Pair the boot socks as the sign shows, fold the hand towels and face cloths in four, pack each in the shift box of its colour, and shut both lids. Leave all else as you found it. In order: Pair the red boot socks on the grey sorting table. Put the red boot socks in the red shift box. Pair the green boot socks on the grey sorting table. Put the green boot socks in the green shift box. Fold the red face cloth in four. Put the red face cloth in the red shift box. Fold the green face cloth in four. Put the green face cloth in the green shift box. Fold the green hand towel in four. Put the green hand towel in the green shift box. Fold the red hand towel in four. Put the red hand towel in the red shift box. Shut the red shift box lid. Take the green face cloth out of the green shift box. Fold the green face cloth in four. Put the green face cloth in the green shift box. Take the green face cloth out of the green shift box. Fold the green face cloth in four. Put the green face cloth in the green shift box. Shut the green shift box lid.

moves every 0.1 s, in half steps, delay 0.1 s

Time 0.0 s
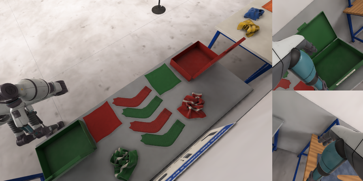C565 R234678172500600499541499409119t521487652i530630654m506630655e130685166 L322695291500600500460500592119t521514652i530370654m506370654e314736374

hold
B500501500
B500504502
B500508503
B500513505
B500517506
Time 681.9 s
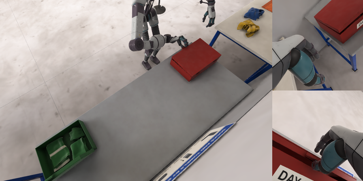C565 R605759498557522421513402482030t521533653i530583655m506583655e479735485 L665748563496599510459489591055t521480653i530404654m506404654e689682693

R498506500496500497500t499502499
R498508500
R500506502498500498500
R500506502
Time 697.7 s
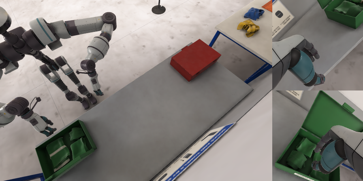C565 R329722289501600500556499417029t521533653i530583655m506583655e205693285 L394748371497599510463489592055t521480653i530404654m506404654e425682500

B500477499
B500478499
B500479500
B499480500
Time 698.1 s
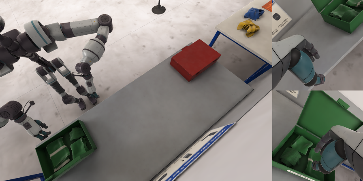C565 R322722284501600500556500417029t521533653i530583655m506583655e197693279 L387748366497599510464489593055t521480653i530404654m506404654e417682494

B499481500
B500482499
B500483499
B500484500
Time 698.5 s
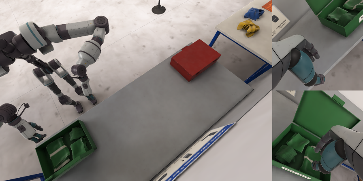C565 R315722280501600500556500417029t521533653i530583655m506583655e190693275 L380748362497599510464489593055t521480653i530404654m506404654e410682490

B500484500
B500485500
B500487500
B500488500
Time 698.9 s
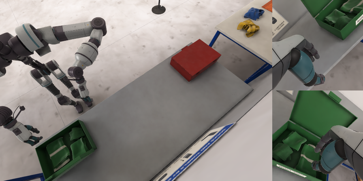C565 R310722276501600500556500417029t521533653i530583655m506583655e184693272 L375748358497599510464489593055t521480653i530404654m506404654e405682487

B500489499
B499490499
B499491500
B500492500
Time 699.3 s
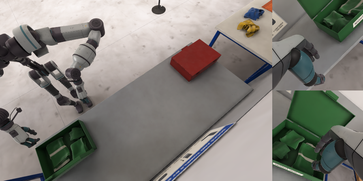C565 R306722273501600500555500417029t521533653i530583655m506583655e180693269 L371748356497599510464489593055t521480653i530404654m506404654e401682484

B500493500
B500494500
B500495500
B500496500
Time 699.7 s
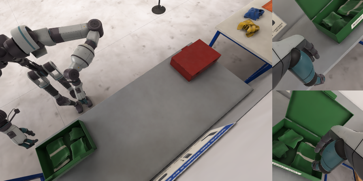C565 R304722272501600500555500417029t521533653i530583655m506583655e178693268 L369748354497599510464489593055t521480653i530404654m506404654e399682482

hold
B500499500
hold
hold
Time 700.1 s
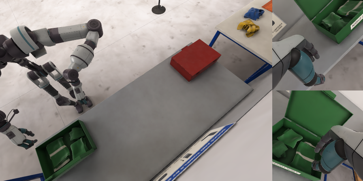C565 R304722272501600500555500417029t521533653i530583655m506583655e178693268 L368748354497599510464489593055t521480653i530404654m506404654e399682482

hold
R510504497500492498500
R521508495498484498500t500496500i500504500m500504500
R531514492496476497500t500493500i500507500m500507500
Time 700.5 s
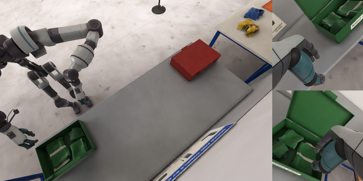C565 R306723271501600500560499420031t521532653i530584655m506584655e178694268 L368748354497599510464489593055t521480653i530404654m506404654e399682482

R540516491497468496500t500490500i500510500m500509500
R544518490497466494500m500507500
R542518487497466494500
R540520487497466494500
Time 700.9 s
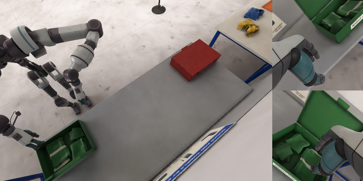C565 R315727269504600498577495437049t521523653i530593655m506593655e179696268 L368748354497599510464489593055t521480653i530404654m506404654e399682482

R540522487497466494500e502508502
R540522487497466494500e504506501
R540522487497466492500e506508501
R538526487497466494500
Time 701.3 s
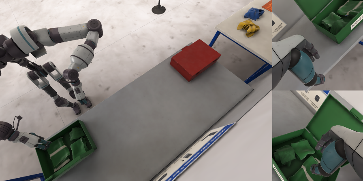C565 R324731267509600497591491459050t521523653i530594655m506593655e181698268 L368748354497599510464489593055t521480653i530404654m506404654e399682482

R536524485497466494500
R536524485499466494500
R536526485499466494500
R536526485499466494500
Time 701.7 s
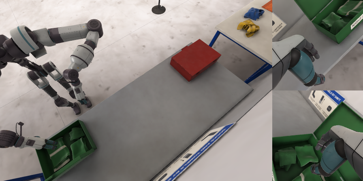C565 R332737264513599498598487483050t521523653i530594655m506593655e185700268 L368748354497599510464489593055t521480653i530404654m506404654e399682482

R534528484501466494500
R533528482501466494500
R535530482501466494500
R533532482503468494500e544518504
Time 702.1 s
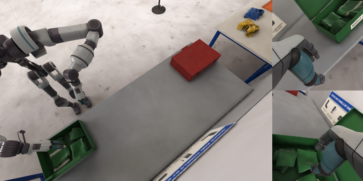C565 R340743261516599502598484509050t521523653i530594655m506593655e193704268 L368748354497599510464489593055t521480653i530404654m506404654e399682482

R533532482503468494500e550520505
R533530482501466494500e556522507
R533534482501466496500
R533534480501466496500
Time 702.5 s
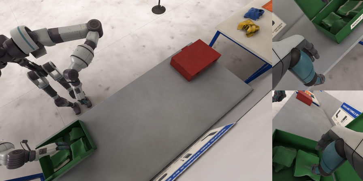C565 R347749257519598508592480533050t521523653i530594655m506593655e205708270 L368748354497599510464489593055t521480653i530404654m506404654e399682482

R531536482501466496500
R528534484501470496500
R524528485501474496500
R517522490498480498500
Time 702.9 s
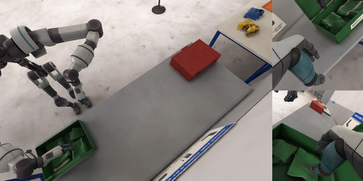C565 R353756254520597514582476553050t521523653i530594655m506593655e220712274 L368748354497599510464489593055t521480653i530404654m506404654e399682482

R511514493498488498500
R504506497500494500500
hold
R500500498
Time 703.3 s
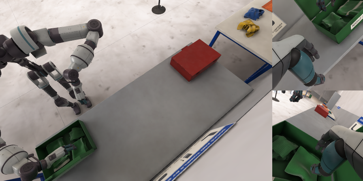C565 R354758253519597515578476558050t521523653i530594655m506593655e225713275 L368748354497599510464489593055t521480653i530404654m506404654e399682482

hold
hold
R498508500
R496514499500500498500
R496524499
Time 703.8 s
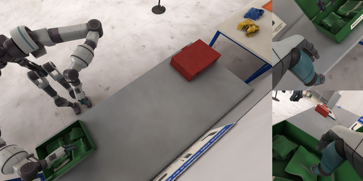C565 R354760253520597515578475558050t521523653i530594655m506593655e225713275 L368748354497599510464489593055t521480653i530404654m506404654e399682482

R496528499500500498500
R496532499503500496500e496512503
R496530499
R496530499
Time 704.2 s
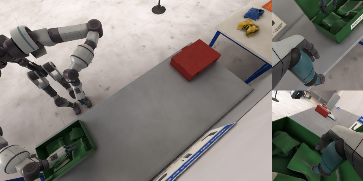C565 R353766253522596516577473557050t521523653i530594655m506593655e224716276 L368748354497599510464489593055t521480653i530404654m506404654e399682482

R498530500500502498500
R498532500503502496500
R498532500
R500532500
